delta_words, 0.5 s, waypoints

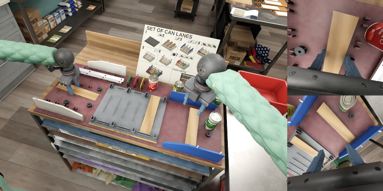R 241 561 442, 0 100 0, 67 0 -74, 60. L -326 730 664, 0 100 0, 31 0 95, 49. Camera 756, 5 75 66, 100 -7 0

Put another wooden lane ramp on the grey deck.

R left 1 L right 21 up 79 near 8 cw 8 close 10
